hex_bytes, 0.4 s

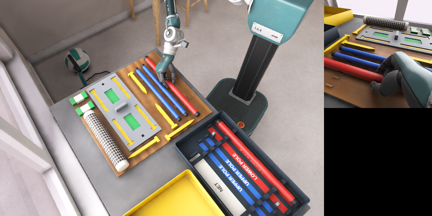R 10 980 694, 28 83 -49, -81 -7 -59, 10, tips 15 28 124, 15 64 126, 7 43 73, -10 40 65, -21 39 58. Base. Camera 1005, -2 87 50, 100 3 0

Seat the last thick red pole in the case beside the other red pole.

9518376E1800800800FFF7FF8217EB8027E67EE8018027E28017FF7E08088007F1800800800
